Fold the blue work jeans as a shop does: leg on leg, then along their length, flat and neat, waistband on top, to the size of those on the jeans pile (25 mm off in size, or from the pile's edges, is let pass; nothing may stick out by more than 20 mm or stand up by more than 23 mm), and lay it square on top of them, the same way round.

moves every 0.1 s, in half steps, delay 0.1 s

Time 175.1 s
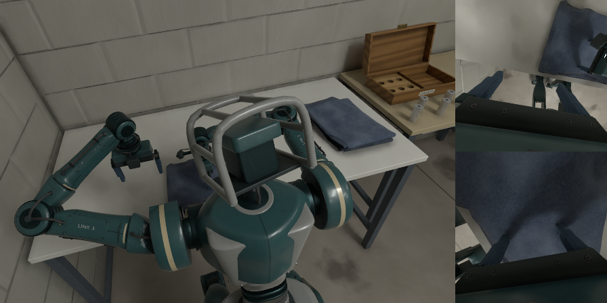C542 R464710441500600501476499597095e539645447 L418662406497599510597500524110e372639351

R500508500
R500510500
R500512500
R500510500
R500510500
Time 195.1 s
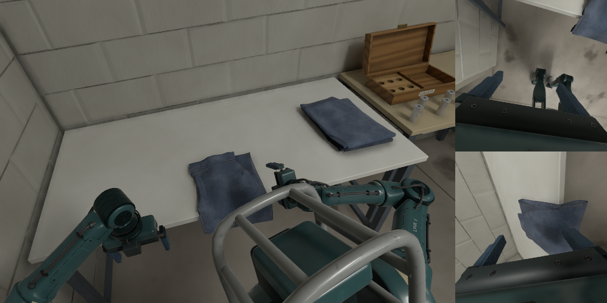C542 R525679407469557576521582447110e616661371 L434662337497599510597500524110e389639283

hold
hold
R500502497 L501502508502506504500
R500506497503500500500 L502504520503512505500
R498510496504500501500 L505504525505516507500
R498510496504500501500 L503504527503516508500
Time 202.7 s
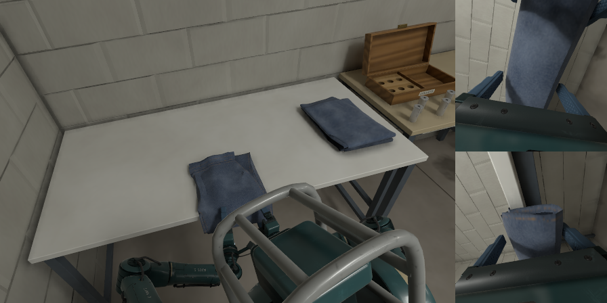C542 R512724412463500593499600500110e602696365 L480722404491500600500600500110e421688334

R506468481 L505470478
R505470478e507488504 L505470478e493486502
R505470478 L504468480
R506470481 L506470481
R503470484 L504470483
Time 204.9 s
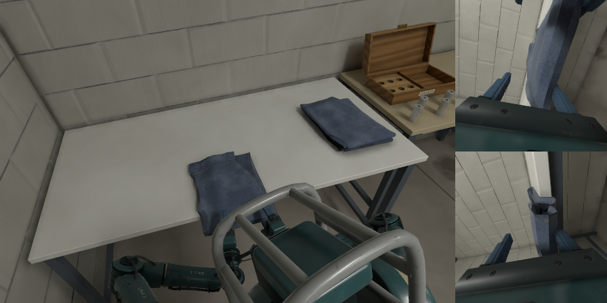C542 R515709401463500593500600500077e607693365 L483709393491501600500600499078e418684333

R501500493 L501500493
R502500494500500500494 L501500493500500500494
R502500494 L502500494e505498504
R502502494 L501500496e505498504
L500500497e502498501
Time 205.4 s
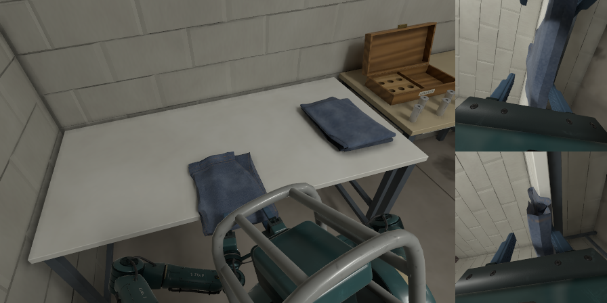C542 R515709400463500593500600500065e608693365 L483709392491501600500600499065e418684333

hold
hold
R498500499
hold
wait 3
R500502500500500500492
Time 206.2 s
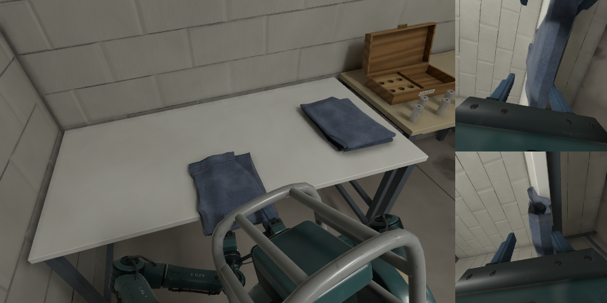C542 R515709399463500593500600500065e607693365 L483710391491501600500600499065e418684333

R500506500500500500484
R500508500
R500508500500500500488
R500508500e497498503
R500508500500500500493
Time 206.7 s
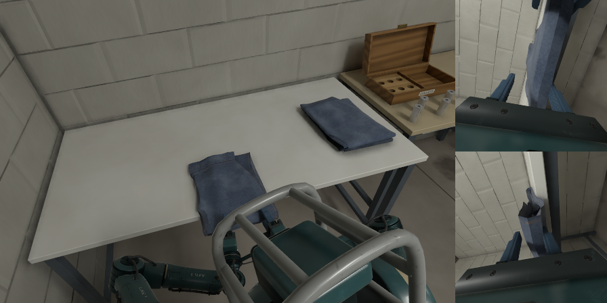C542 R515711399463500593500600500041e607694365 L483709391491501600500600499065e418684333

R502508501
R500508500500500500492
R500508500
R500508500500500500492
R500508500
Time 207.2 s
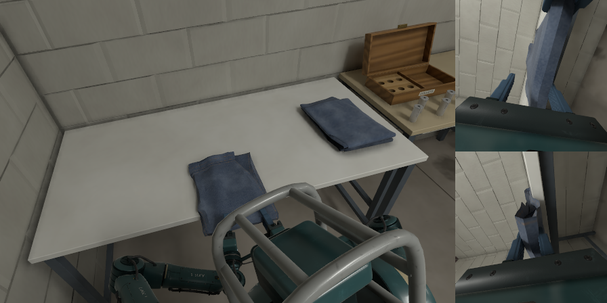C542 R515713399463500593500600500022e607694365 L483709391491501600500600499065e418684333

R500508500
hold
hold
R500500500500500500490
R500500500500500500490
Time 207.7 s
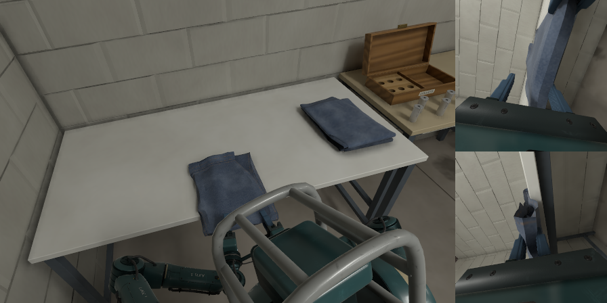C542 R515715399463500593500600500016e607695364 L483709391491501600500600499065e418684333

R500498500500500500493
R500498500500500500493
R500500500500500500493
R500500500
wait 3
R501498498
R501496496
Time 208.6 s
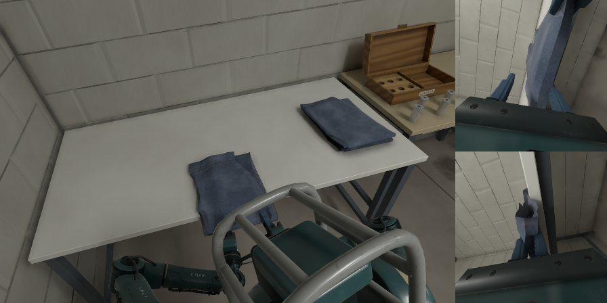C542 R515715399463500593500600500014e607695364 L483709391491501600500600499065e418684333

R502494494
R501496493
R502498494
hold
hold
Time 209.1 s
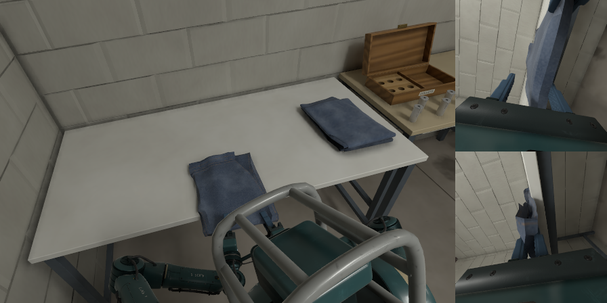C542 R516714398463500593500600500014e607695364 L483710391491501600500600499065e418684333

hold
L500506500
L500514500
L500516503
L499514507
L497508513
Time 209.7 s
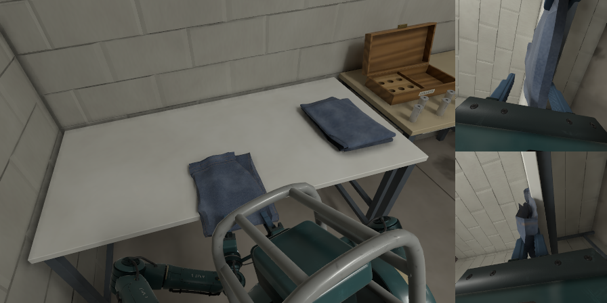C542 R516714398463500593500600500013e607695364 L483712392491501600500600499065e419685333

R500498500500500500495 L494502519
R500498500500500500495 L495498522
R498498499502500501495 L495500522
L495500522
R501500498500500500500 L495500522
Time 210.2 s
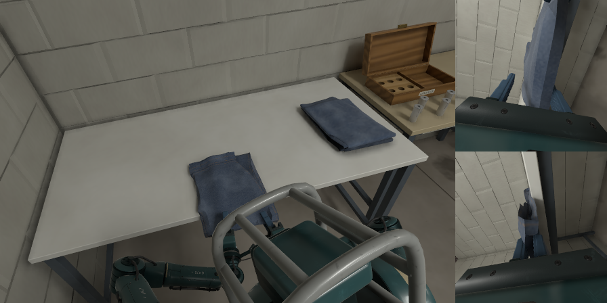C542 R516714398463500593500600500010e607695364 L482713396491501600500600499065e418685333

L493500523e502490507
L495500522
R500500500 L495498522
L496498520
L497500513
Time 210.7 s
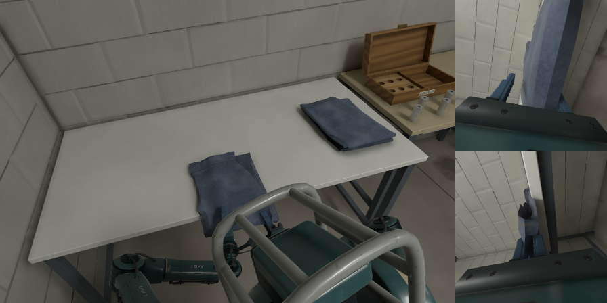C542 R516714398463500593500600500010e607695364 L481713402491501600500600499065e418683334

hold
hold
hold
L501502498500500500492
L501502498500500500484
L501502498
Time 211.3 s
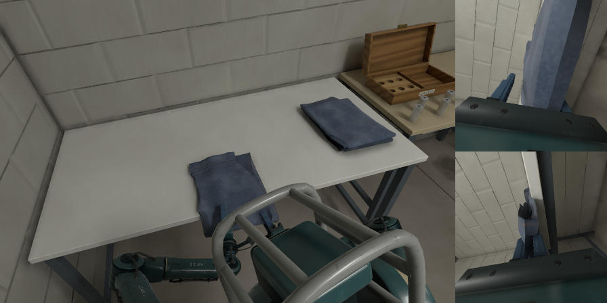C542 R516714398463500593500600500010e607695364 L480713404491501600500600499060e419683334

L500502500500500500490
L500504500
L501504498500500500493
hold
L500502500500500500492
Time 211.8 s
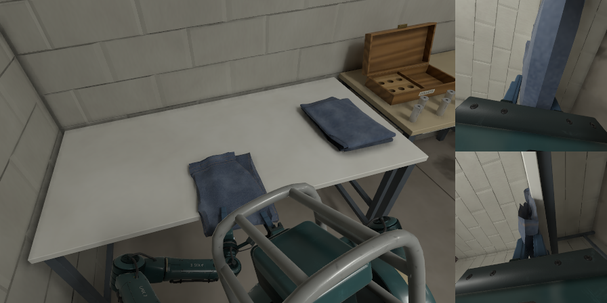C542 R516714398463500593500600500010e607695364 L480714404491501600500600499034e419683334

L500502500
L501502498500500500492
L501502498
L500504500
hold
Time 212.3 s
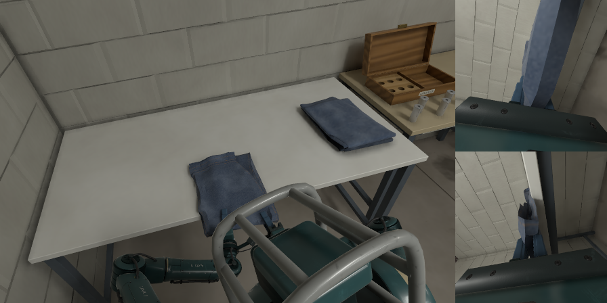C542 R516714398463500593500600500010e607695364 L480714404490501600500600499020e419684334

hold
L500500500500500500490
L500500500500500500490
L500500500500500500491
L498500499500500500491
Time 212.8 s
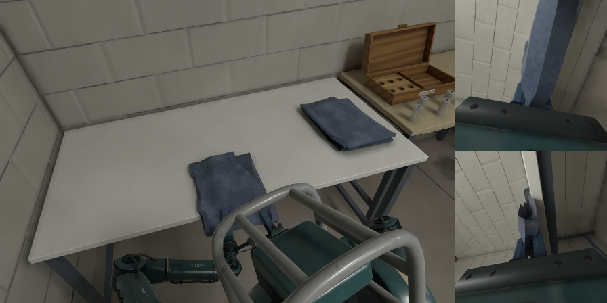C542 R516714398463500593500600500010e607695364 L480715404490500600500600500017e419684334

L498500499500500500492
hold
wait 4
R500500500500500500527
hold
hold
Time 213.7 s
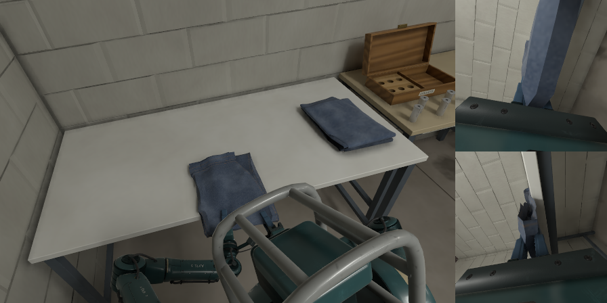C542 R516714398463500593500600500019e607695364 L480715404490500600500600500016e419684334

L501500498
R500500500500500500521
R500498500
R500496500500500500519
R500494503
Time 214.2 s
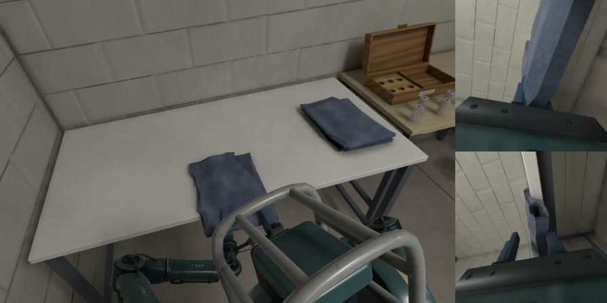C542 R516714398463500593500600500055e607695364 L480714404490500600500600500016e419684334

R499494507
R497496513
R496500517
R495500522
R495500522e495490509
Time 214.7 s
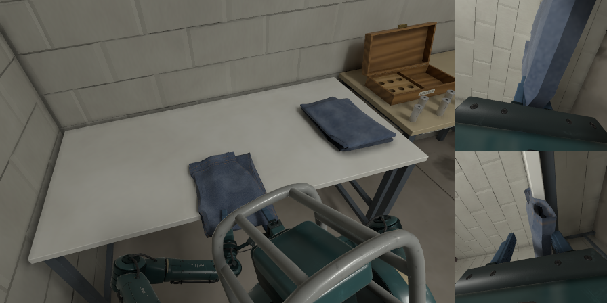C542 R515713400463500593500600500065e607694365 L480715404490500600500600500015e419684334

R495500522e495490509
R493500520e495492506
R495498522
R496500520
R496500520
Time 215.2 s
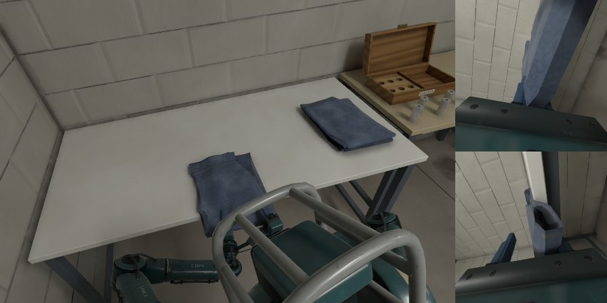C542 R514713406463500593500600500065e606692366 L480714404490500600500600500015e419684334

R493500520
R494500513
hold
hold
R500500500500500500492
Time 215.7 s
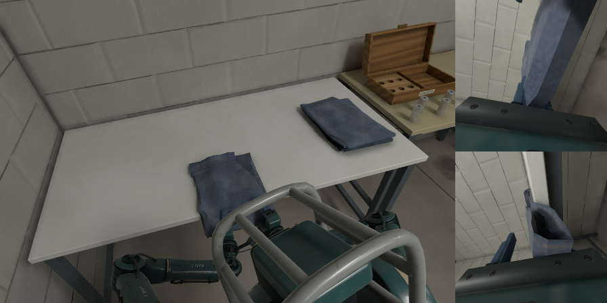C542 R513713410463500593500600500065e605692367 L480715404490500600500600500016e419684334

R502502501500500500484
hold
R500502500500500500490
R500504500
R500504500500500500492
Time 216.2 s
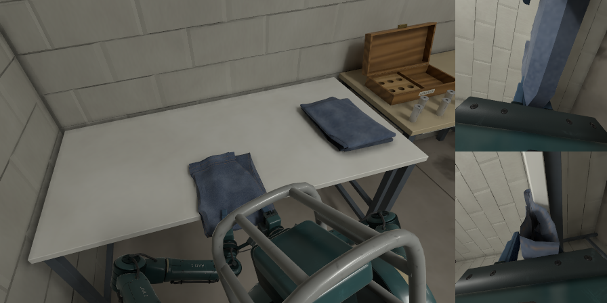C542 R513713410463500593500600500042e605692367 L480714404490500600500600500016e419684334

hold
R500502500500500500492
R500502500
R500504500500500500492
hold
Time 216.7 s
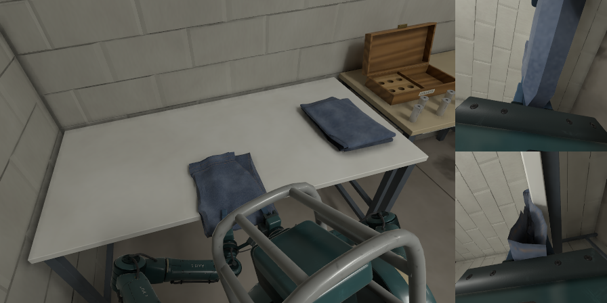C542 R513714410463500593500600500026e605692367 L480714404490500600500600500016e419684334

R500502500
R500500500500500500491
R500500500500500500491
R500500500500500500493
R500500500500500500493
